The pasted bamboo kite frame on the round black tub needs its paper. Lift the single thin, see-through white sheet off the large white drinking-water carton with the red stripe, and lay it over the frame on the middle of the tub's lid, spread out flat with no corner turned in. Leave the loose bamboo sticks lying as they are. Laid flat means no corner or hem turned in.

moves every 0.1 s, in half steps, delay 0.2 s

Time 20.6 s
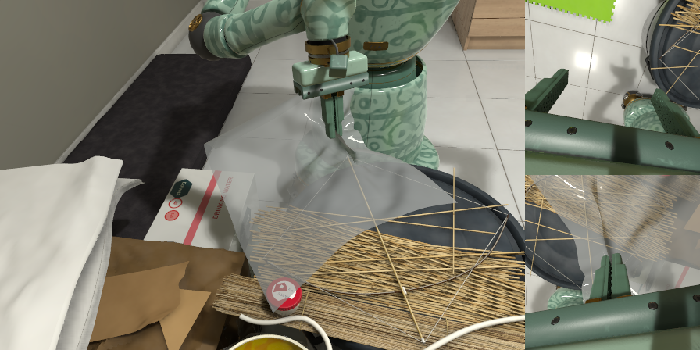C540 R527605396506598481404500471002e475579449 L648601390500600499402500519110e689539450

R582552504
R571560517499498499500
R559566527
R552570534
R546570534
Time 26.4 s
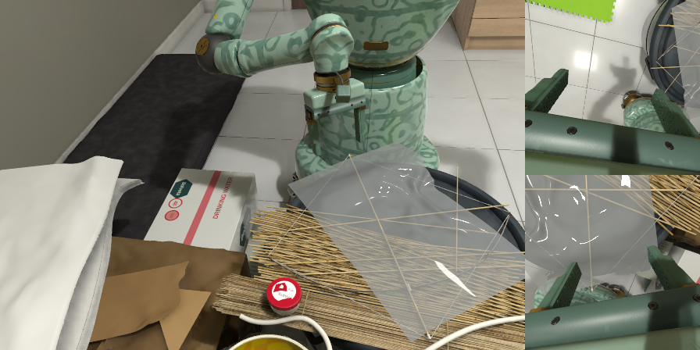C540 R523630426508598479406500467088e458594478 L648600390500600499402500519110e689540450

R464490511
hold
hold
hold
hold
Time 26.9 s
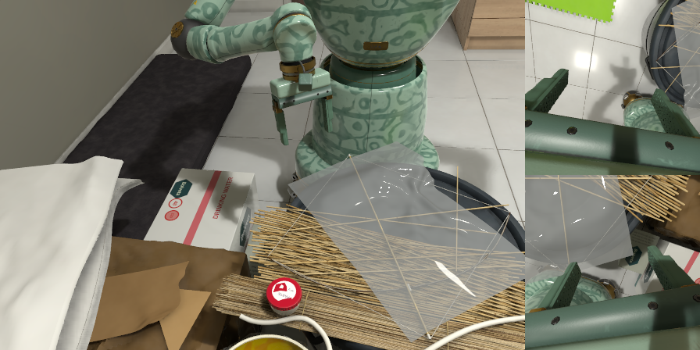C540 R512627429507598480406500467088e451590482 L648600390500600499402500519110e689540450

hold
hold
hold
hold
hold
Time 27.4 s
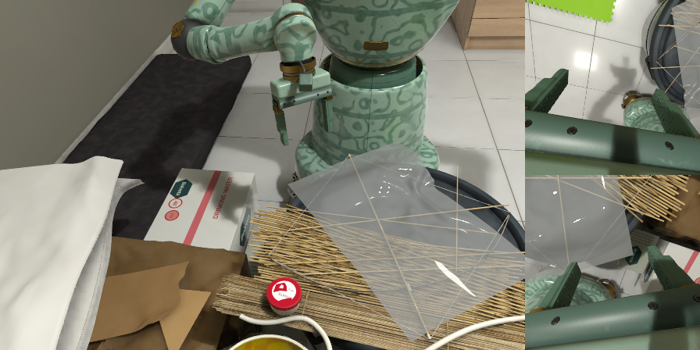C540 R512627429507598480406500467088e451590482 L648600390500600499402500519110e689540450

hold
hold
hold
hold
hold
